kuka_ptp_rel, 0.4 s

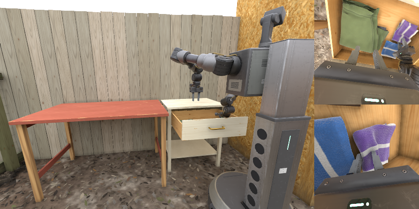R joints 66 -6 -124 89 -62 -56 -82, 448 -9 642, 54 1 -84, 84 0 54, 30. L joints 112 35 -124 123 -63 4 -7, 445 258 902, 0 0 -100, 0 -100 0, 40. Torso joints 697. Base. Camera -726 766 1128, 97 -11 -21, -12 -99 -2

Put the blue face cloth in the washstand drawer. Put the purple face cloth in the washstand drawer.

R: PTP_REL {A1 2.85, A2 0.80, A3 5.74, A4 7.64, A5 -11.52, A6 4.97, A7 8.56}
R: GRIP(36.2)
